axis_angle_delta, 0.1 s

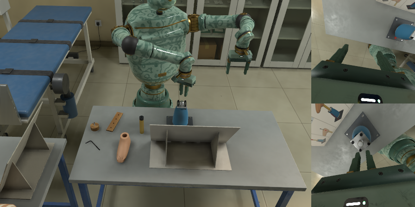R 473 -18 950, 1 2 -100, -82 -57 -2, 17. L 541 261 1064, 1 0 -100, -43 -90 0, 85. Base. Camera 1544 -666 1868, -71 32 -62, 40 92 1

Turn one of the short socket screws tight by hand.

right position: -0.3 -0.7 -0.3; rotation: -0.02 -0.01 1.00 25.5
left position: 0.0 0.0 -0.1; rotation: 0.75 0.66 0.09 0.1
base: 0.0 0.0 0.0
